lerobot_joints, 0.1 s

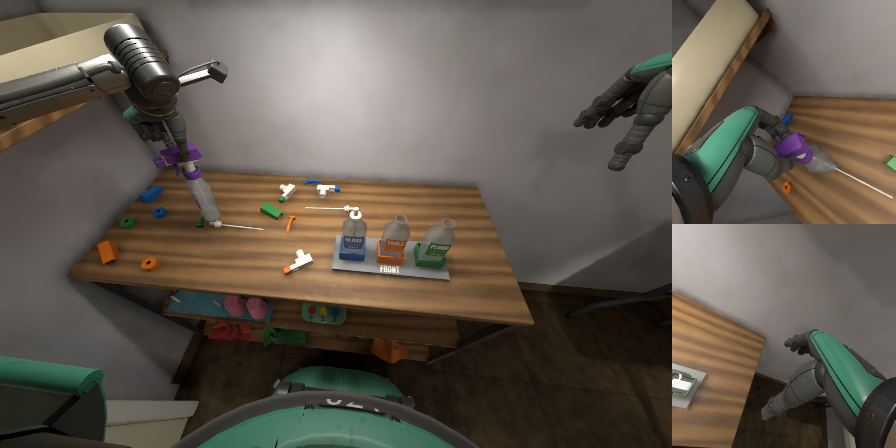R joints 72 79 -40 117 71 -89 42, 478 -351 355, 0 0 -100, 98 -18 0, 96, tips 15 -12 123, 21 106 124, 4 106 125, -13 107 122, -28 104 102. L joints 102 69 -92 110 50 -98 86, 516 394 265, -1 15 -99, -62 -78 -11, 21, tips 15 -27 124, 24 -63 125, 6 -63 125, -10 -43 56, -22 -42 51. Torso joints 257. Base. Camera 128 9 543, 62 8 -78, 11 -99 -1
{"right_j1.pos": 72.2, "right_j2.pos": 78.7, "right_j3.pos": -40.1, "right_j4.pos": 116.6, "right_j5.pos": 71.3, "right_j6.pos": -88.7, "right_j7.pos": 41.9, "right_grip.pos": 100, "right_thumb_x.pos": 15.0, "right_thumb_y.pos": -12.0, "right_thumb_z.pos": 123.1, "right_index_x.pos": 21.1, "right_index_y.pos": 105.6, "right_index_z.pos": 124.2, "right_middle_x.pos": 4.0, "right_middle_y.pos": 106.3, "right_middle_z.pos": 125.3, "right_ring_x.pos": -12.5, "right_ring_y.pos": 106.7, "right_ring_z.pos": 121.6, "right_little_x.pos": -28.1, "right_little_y.pos": 104.4, "right_little_z.pos": 102.2, "left_j1.pos": 102.3, "left_j2.pos": 69.1, "left_j3.pos": -91.6, "left_j4.pos": 109.6, "left_j5.pos": 49.6, "left_j6.pos": -98.3, "left_j7.pos": 86.1, "left_grip.pos": 22, "left_thumb_x.pos": 14.8, "left_thumb_y.pos": -27.3, "left_thumb_z.pos": 124.1, "left_index_x.pos": 24.0, "left_index_y.pos": -62.6, "left_index_z.pos": 125.3, "left_middle_x.pos": 6.2, "left_middle_y.pos": -63.5, "left_middle_z.pos": 124.8, "left_ring_x.pos": -10.4, "left_ring_y.pos": -42.5, "left_ring_z.pos": 55.8, "left_little_x.pos": -22.1, "left_little_y.pos": -41.8, "left_little_z.pos": 50.6, "t1.pos": 256.9, "forward.pos": 0.0, "left.pos": 0.0, "turn_left.pos": 0.0}

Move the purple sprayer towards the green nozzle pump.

{"right_j1.pos": 72.2, "right_j2.pos": 78.7, "right_j3.pos": -40.1, "right_j4.pos": 116.6, "right_j5.pos": 71.3, "right_j6.pos": -88.7, "right_j7.pos": 41.8, "right_grip.pos": 100, "right_thumb_x.pos": 14.9, "right_thumb_y.pos": -12.0, "right_thumb_z.pos": 123.1, "right_index_x.pos": 21.1, "right_index_y.pos": 105.6, "right_index_z.pos": 124.3, "right_middle_x.pos": 3.9, "right_middle_y.pos": 106.3, "right_middle_z.pos": 125.3, "right_ring_x.pos": -12.6, "right_ring_y.pos": 106.7, "right_ring_z.pos": 121.6, "right_little_x.pos": -28.2, "right_little_y.pos": 104.3, "right_little_z.pos": 102.2, "left_j1.pos": 100.2, "left_j2.pos": 59.1, "left_j3.pos": -89.9, "left_j4.pos": 89.6, "left_j5.pos": 49.8, "left_j6.pos": -94.6, "left_j7.pos": 85.5, "left_grip.pos": 6, "left_thumb_x.pos": 16.9, "left_thumb_y.pos": -48.7, "left_thumb_z.pos": 117.2, "left_index_x.pos": 22.0, "left_index_y.pos": -50.1, "left_index_z.pos": 121.3, "left_middle_x.pos": 6.1, "left_middle_y.pos": -53.0, "left_middle_z.pos": 120.7, "left_ring_x.pos": -10.6, "left_ring_y.pos": -42.8, "left_ring_z.pos": 55.6, "left_little_x.pos": -21.7, "left_little_y.pos": -41.9, "left_little_z.pos": 50.9, "t1.pos": 257.2, "forward.pos": -0.1, "left.pos": -0.1, "turn_left.pos": 0.0}
